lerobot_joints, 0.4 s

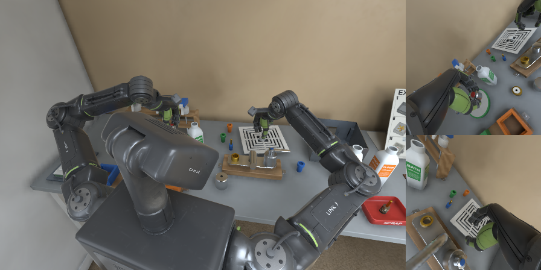R joints 92 37 -72 87 79 -75 17, 578 -131 166, 0 -1 -100, 84 54 -1, 32, tips 15 23 124, 24 70 125, 7 71 126, -10 40 66, -21 39 60. L joints 118 53 -80 123 88 -96 69, 407 180 253, 0 -1 -100, -100 0 0, 18, tips 15 -27 124, 24 -59 125, 7 -60 125, -10 -43 56, -22 -41 51. Torso joints 273. Base. Camera -156 -188 716, 72 32 -61, 36 -93 -5
{"right_j1.pos": 91.7, "right_j2.pos": 37.2, "right_j3.pos": -71.5, "right_j4.pos": 86.9, "right_j5.pos": 79.4, "right_j6.pos": -74.6, "right_j7.pos": 16.5, "right_grip.pos": 33, "right_thumb_x.pos": 14.8, "right_thumb_y.pos": 23.5, "right_thumb_z.pos": 124.4, "right_index_x.pos": 24.0, "right_index_y.pos": 70.0, "right_index_z.pos": 125.3, "right_middle_x.pos": 6.5, "right_middle_y.pos": 71.0, "right_middle_z.pos": 125.7, "right_ring_x.pos": -9.9, "right_ring_y.pos": 39.8, "right_ring_z.pos": 66.5, "right_little_x.pos": -21.0, "right_little_y.pos": 38.7, "right_little_z.pos": 60.0, "left_j1.pos": 118.4, "left_j2.pos": 53.0, "left_j3.pos": -79.5, "left_j4.pos": 122.5, "left_j5.pos": 87.9, "left_j6.pos": -95.6, "left_j7.pos": 69.1, "left_grip.pos": 18, "left_thumb_x.pos": 15.1, "left_thumb_y.pos": -27.3, "left_thumb_z.pos": 124.5, "left_index_x.pos": 24.2, "left_index_y.pos": -59.5, "left_index_z.pos": 125.2, "left_middle_x.pos": 6.7, "left_middle_y.pos": -60.4, "left_middle_z.pos": 125.0, "left_ring_x.pos": -10.4, "left_ring_y.pos": -42.9, "left_ring_z.pos": 55.9, "left_little_x.pos": -21.9, "left_little_y.pos": -41.4, "left_little_z.pos": 51.2, "t1.pos": 272.7, "forward.pos": 0.0, "left.pos": 0.0, "turn_left.pos": 0.0}

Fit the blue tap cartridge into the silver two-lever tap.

{"right_j1.pos": 91.5, "right_j2.pos": 22.6, "right_j3.pos": -72.9, "right_j4.pos": 75.6, "right_j5.pos": 76.5, "right_j6.pos": -72.2, "right_j7.pos": 15.6, "right_grip.pos": 33, "right_thumb_x.pos": 15.0, "right_thumb_y.pos": 22.8, "right_thumb_z.pos": 124.3, "right_index_x.pos": 23.9, "right_index_y.pos": 70.5, "right_index_z.pos": 125.2, "right_middle_x.pos": 6.5, "right_middle_y.pos": 71.0, "right_middle_z.pos": 125.7, "right_ring_x.pos": -9.9, "right_ring_y.pos": 40.3, "right_ring_z.pos": 66.0, "right_little_x.pos": -20.8, "right_little_y.pos": 38.6, "right_little_z.pos": 60.0, "left_j1.pos": 118.4, "left_j2.pos": 53.1, "left_j3.pos": -79.6, "left_j4.pos": 122.7, "left_j5.pos": 87.8, "left_j6.pos": -95.5, "left_j7.pos": 69.2, "left_grip.pos": 3, "left_thumb_x.pos": 16.5, "left_thumb_y.pos": -45.4, "left_thumb_z.pos": 119.5, "left_index_x.pos": 22.1, "left_index_y.pos": -49.4, "left_index_z.pos": 121.6, "left_middle_x.pos": 5.8, "left_middle_y.pos": -53.0, "left_middle_z.pos": 121.4, "left_ring_x.pos": -10.6, "left_ring_y.pos": -43.3, "left_ring_z.pos": 55.6, "left_little_x.pos": -21.4, "left_little_y.pos": -41.3, "left_little_z.pos": 51.2, "t1.pos": 273.6, "forward.pos": -0.1, "left.pos": 0.1, "turn_left.pos": 0.0}
